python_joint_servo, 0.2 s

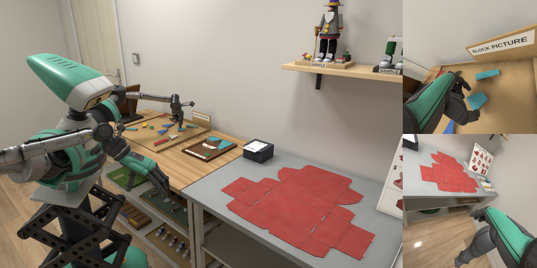R joints 47 116 -11 138 99 -61 44, 404 -290 226, 0 0 -100, 100 0 0, 96, tips 15 -12 123, 21 106 124, 4 106 125, -13 107 122, -28 104 102. L joints 63 100 -63 90 58 -76 90, 386 699 51, -2 0 -100, 0 -100 0, 33, tips 15 -14 124, 16 -80 126, 7 -44 74, -10 -40 66, -21 -39 59. Torso joints 175. Base. Camera 624 -1036 725, -6 92 -39, 100 5 -3
right.servo_j([0.817, 2.031, -0.200, 2.413, 1.721, -1.073, 0.767])
right.gripper.move(0.096)
right.move_thumb(0.015, -0.012, 0.123)
right.move_index(0.021, 0.106, 0.124)
right.move_middle(0.004, 0.106, 0.125)
right.move_ring(-0.013, 0.107, 0.122)
right.move_little(-0.028, 0.104, 0.102)
left.servo_j([1.091, 1.741, -1.096, 1.566, 1.016, -1.321, 1.564])
left.gripper.move(0.033)
left.move_thumb(0.015, -0.014, 0.124)
left.move_index(0.016, -0.080, 0.126)
left.move_middle(0.007, -0.044, 0.074)
left.move_ring(-0.010, -0.040, 0.066)
left.move_little(-0.021, -0.039, 0.059)
torso.move(0.175)
base.move(0.000, 0.000, 0.000)

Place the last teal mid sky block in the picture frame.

left.servo_j([1.087, 1.738, -1.101, 1.565, 1.013, -1.314, 1.570])
